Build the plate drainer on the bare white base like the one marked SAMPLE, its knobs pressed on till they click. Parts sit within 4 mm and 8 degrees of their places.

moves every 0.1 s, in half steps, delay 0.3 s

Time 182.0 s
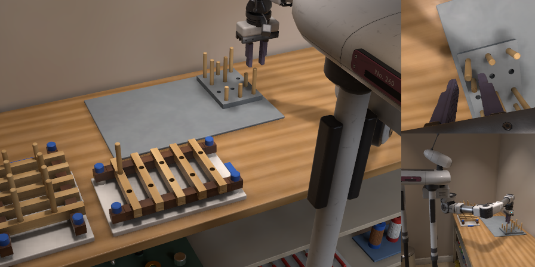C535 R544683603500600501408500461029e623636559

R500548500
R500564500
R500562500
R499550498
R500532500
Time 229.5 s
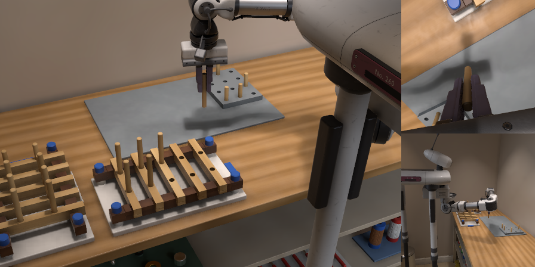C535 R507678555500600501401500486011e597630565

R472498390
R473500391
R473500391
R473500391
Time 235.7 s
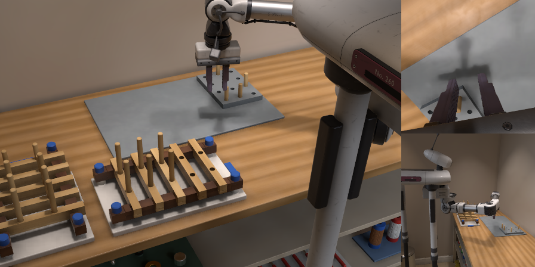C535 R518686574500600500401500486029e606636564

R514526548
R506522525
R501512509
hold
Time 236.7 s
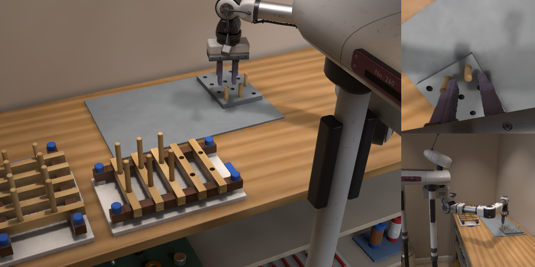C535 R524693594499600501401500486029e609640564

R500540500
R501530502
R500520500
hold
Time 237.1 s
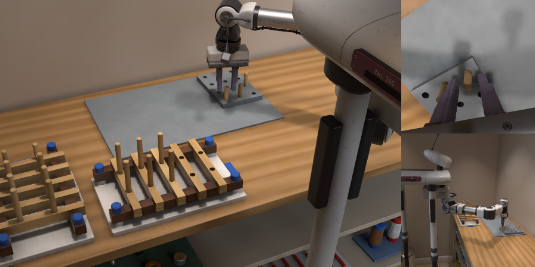C535 R524699593499600501401500486029e610643564

hold
hold
R500500500500500500471
hold
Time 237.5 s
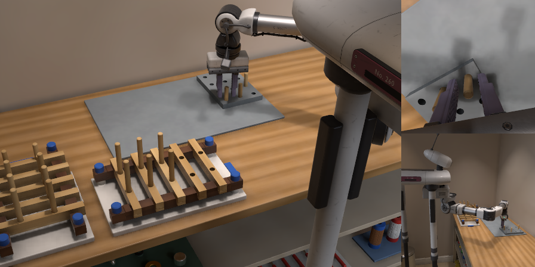C535 R524703594499600501401500486029e610645564

hold
hold
hold
hold
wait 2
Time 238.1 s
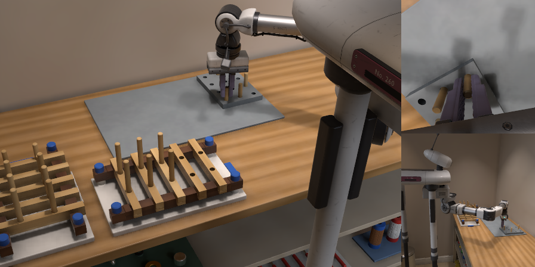C535 R524703594499600501401500486011e610645564

R500492500
R500484500
R500472500
R498464497
R492452477
R483444451
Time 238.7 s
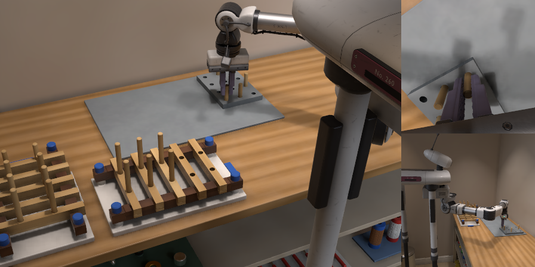C535 R524701594500600501401500486011e610644564

R473454422
R466470403
R462484393
R461490392499500498500e468494506
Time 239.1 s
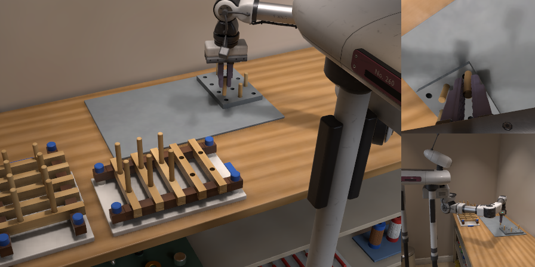C535 R522691587499600501401500486011e609640564

R463492391e459498507
R463492391
R463490391
R461492392
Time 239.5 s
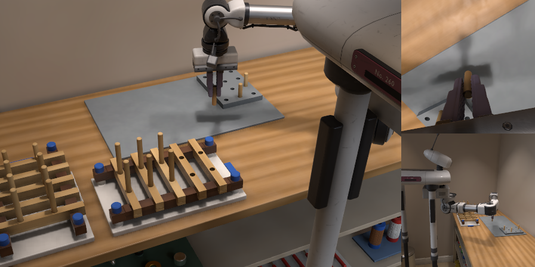C535 R514688565500600501401500486011e605636565

R461492392
R461492392
R463490391
R464494392
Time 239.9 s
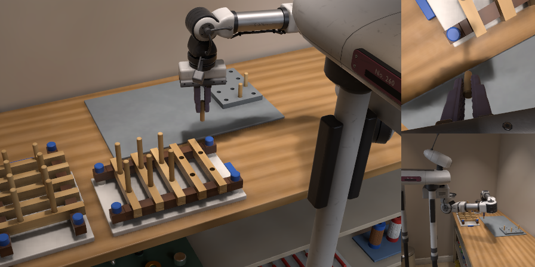C535 R506686543500600501401500486011e594634566

R467502405
R473512422
R483520451
R492522477
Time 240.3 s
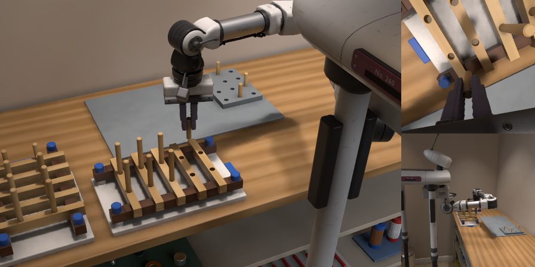C535 R498684520500600501401500486011e578631565

R497516492
hold
hold
hold
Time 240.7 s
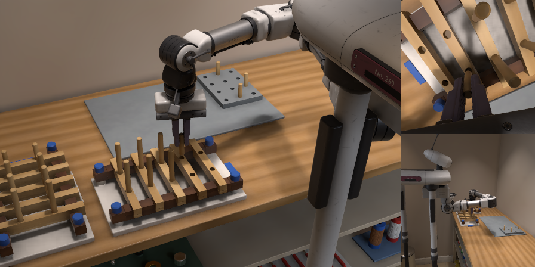C535 R495688511500600501401500486011e568632564

R500504500
R498510501
R500514500
R500516500
R500518500
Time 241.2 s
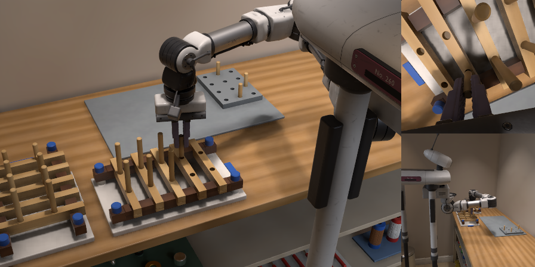C535 R495689511500600501401500486011e568632564

R500518500
R500514500
R501510502
R500506500
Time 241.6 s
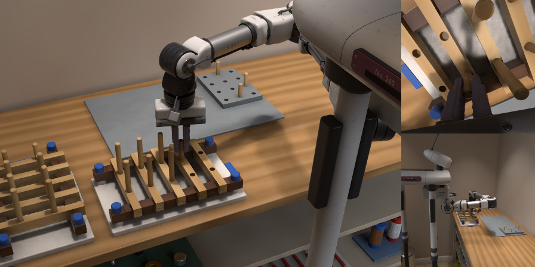C535 R495693511500600501401500486011e568634564

R500502500
hold
hold
R500502500500500500518
hold
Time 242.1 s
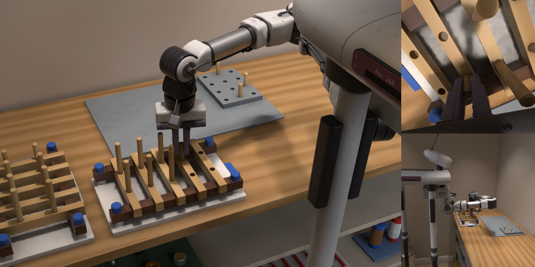C535 R495694511500600501401500486011e568635564

hold
hold
hold
hold
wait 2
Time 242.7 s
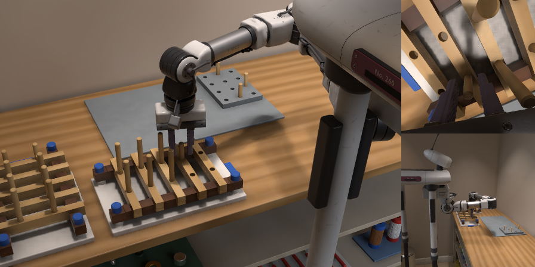C535 R495694511500600501401500486029e568635564

hold
hold
hold
hold
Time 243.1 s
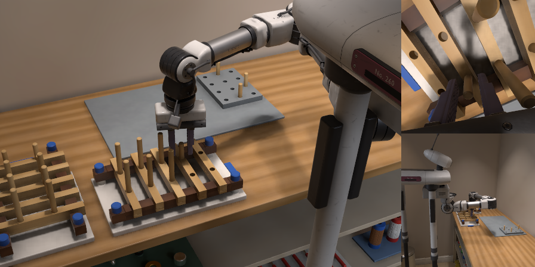C535 R495694511500600501401500486029e568635564

R500490500
R500478500
R500462500
R502454503
R510454522
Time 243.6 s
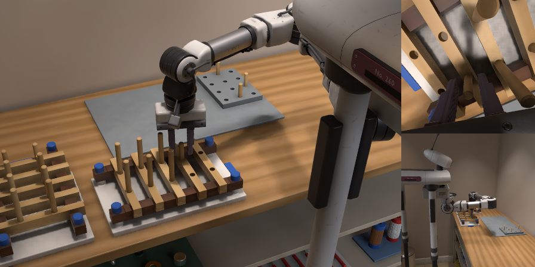C535 R495694511500600501401500486029e568634564

R519460545
R532476572
R540494591
R545508602
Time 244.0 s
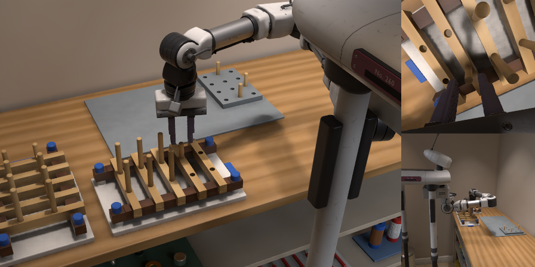C535 R496685513500600501401500486029e570630564

R546510604e587526506
R546510601
R545512599
R546512601
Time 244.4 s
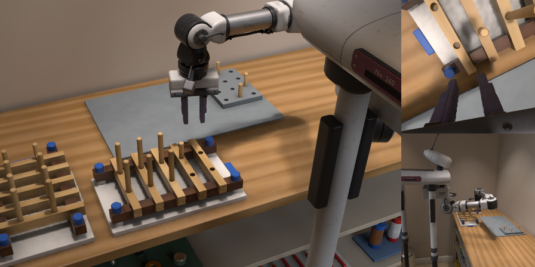C535 R503683530500600501401500486029e586631566

R546510601
R545510602
R545510602
R545510602
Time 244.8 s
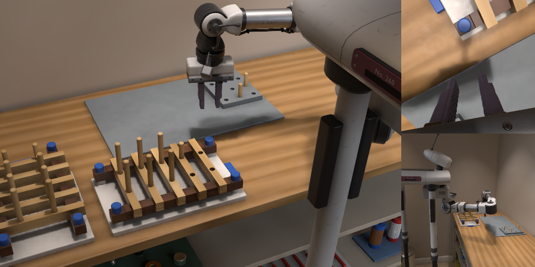C535 R513685551500600500401500486029e602636565

R545510602
R545512599
R544512598
R539514587
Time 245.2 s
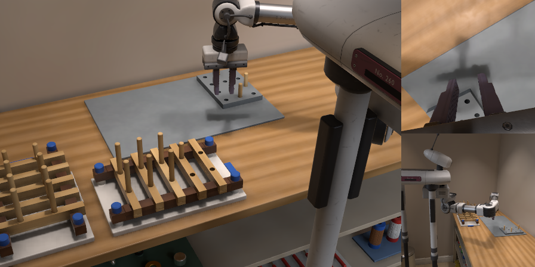C535 R522687572500600500401500486029e612638563

R532518572
R520520546
R511520524
R503512508
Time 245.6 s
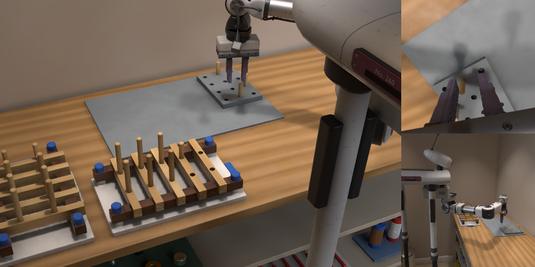C535 R531689592500600500401500486029e616639562

hold
hold
hold
hold
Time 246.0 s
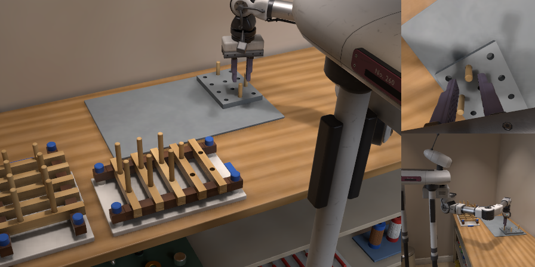C535 R534693598500600501401500486029e617641562

R499516498
R499530498
R499540498
R498540501
R498532501
R500520500
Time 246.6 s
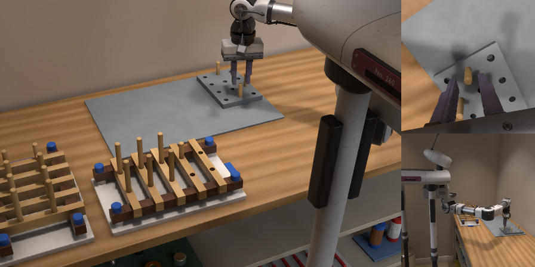C535 R534696598500600501401500486029e617643562

hold
R500502500
R500500500500500500471
hold
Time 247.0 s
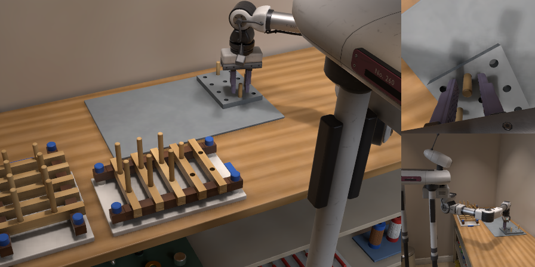C535 R534703598500600501401500486029e617646562

hold
hold
hold
hold
hold
